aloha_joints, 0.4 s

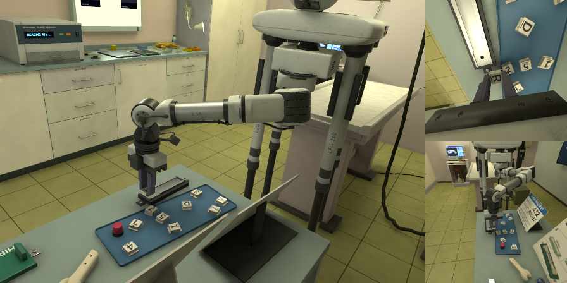R joints -20 104 100 88 76 80 -57, 761 -224 67, 1 -1 -100, 16 99 0, 25. Torso joints 640. Camera 1306 279 552, -80 -44 -41, -52 85 8
[-0.354, 1.807, 1.740, 1.543, 1.333, 1.404, -0.991, 0.23, 0.640]

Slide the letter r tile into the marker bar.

[-0.288, 1.768, 1.770, 1.501, 1.355, 1.378, -1.014, 0.17, 0.640]
